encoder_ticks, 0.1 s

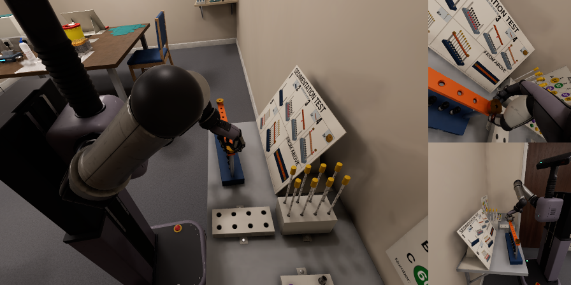R joints 136 18 61 130 -94 -76 128, 385 6 971, 0 0 -100, 93 -37 0, 21, tips 8 23 104, 19 56 106, 7 56 105, -8 36 47. Torso joints 737. Base. Camera 310 -466 1437, 4 74 -67, 99 -14 -9
3597,2253,2740,3531,979,1188,3502,21,8,23,104,19,56,106,7,56,105,-8,36,47,737,0,0,2048

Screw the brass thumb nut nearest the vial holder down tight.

3598,2227,2743,3509,1020,1160,3554,6,22,57,88,17,36,98,5,40,98,-8,36,47,737,0,0,2048
